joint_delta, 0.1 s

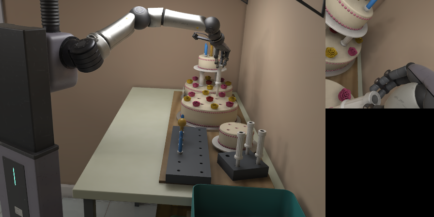R joints 119 4 -67 64 84 -59 -57, 582 -460 253, 0 0 -100, 97 -23 0, 17, tips 12 24 104, 20 53 105, 5 53 105, -8 36 47. Torso joints 774. Base. Camera -799 -1044 547, 80 51 -32, 54 -84 3

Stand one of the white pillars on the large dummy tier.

R497499506509505508489485t501515496i498493498m500491496r500500500 B500500500
